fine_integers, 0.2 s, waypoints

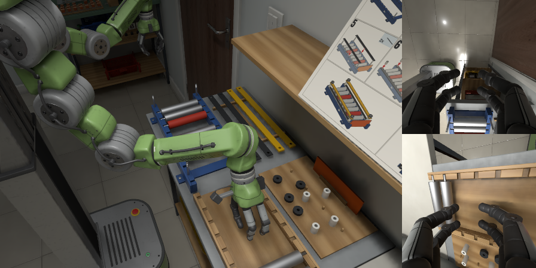R 436 -506 87, -1 -38 -92, 1 92 -38, 35, tips 18 -26 146, 18 26 146, -18 26 147, -18 -26 146. L 442 420 170, 0 0 -100, 100 0 0, 33, tips 18 25 147, 18 -25 147, -18 -25 147, -18 25 147. Base. Camera 190 -835 799, 25 69 -68, 92 -39 -5
43643,-50573,8747,-109,-30750,6146,3527,1833,-2552,14643,1842,2575,14639,-1842,2587,14670,-1842,-2555,14645,44240,42035,17026,-22209,-22220,-5,3304,1842,2452,14654,1842,-2452,14688,-1842,-2454,14688,-1842,2452,14688,0,0,0

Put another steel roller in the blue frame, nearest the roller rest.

43738,-55556,7682,13,-30762,6270,3442,1833,-2573,14649,1842,2540,14646,-1842,2604,14677,-1842,-2587,14652,44238,42087,17004,-22159,-22186,36,3313,1842,2448,14657,1842,-2417,14700,-1842,-2418,14700,-1842,2416,14699,4,30,3
